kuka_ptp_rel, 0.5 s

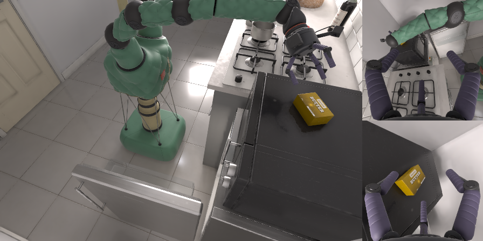R joints -8 49 20 25 95 -66 -9, 833 -336 1218, 52 -76 -39, 22 -32 92, 102. L joints -3 -8 15 90 46 71 92, 468 72 1375, 21 -89 -41, -97 -23 0, 102. Torso joints 218. Camera 612 -913 1613, -22 58 -79, 94 34 -1

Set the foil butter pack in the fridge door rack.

R: PTP_REL {A1 2.78, A2 0.29, A3 1.08, A4 0.48, A5 -0.92, A6 3.78, A7 1.36}
